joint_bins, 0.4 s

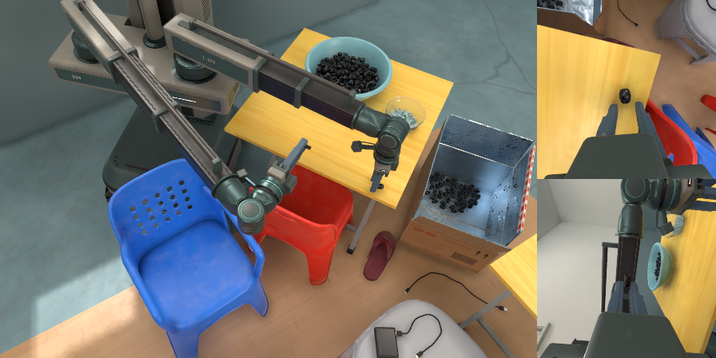R joints -52 218 236 90 -111 0, 353 570 807, -96 29 0, 0 0 -100, 8. L joints 72 110 138 0 -90 21, 254 787 568, 0 0 -100, 100 5 0, 26. Torso joints 318. Camera 1040 642 1693, -54 -12 -84, -25 97 2

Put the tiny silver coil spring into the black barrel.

128 128 128 128 128 128 0 130 134 134 128 128 128 83 128
